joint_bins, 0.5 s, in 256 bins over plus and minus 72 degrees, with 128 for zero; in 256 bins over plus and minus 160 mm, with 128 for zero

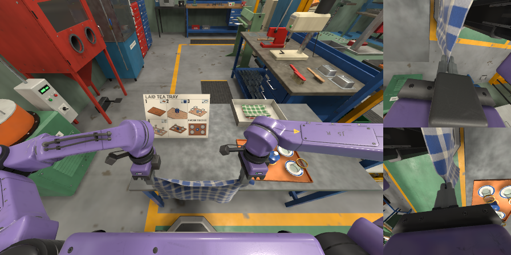R joints 139 59 48 141 92 95 -51, 279 -185 1077, -24 0 -97, 97 0 -24, 3. L joints 86 57 99 139 -32 -120 35, 278 147 1071, -24 0 -97, -97 0 24, 6. Torso joints 831. Base. Head 0 50. Camera 127 0 1543, 64 0 -77, 0 -100 0

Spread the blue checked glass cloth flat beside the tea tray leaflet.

106 119 119 122 118 108 137 14 105 126 122 121 102 136 117 0 126 128 128 128 128 128
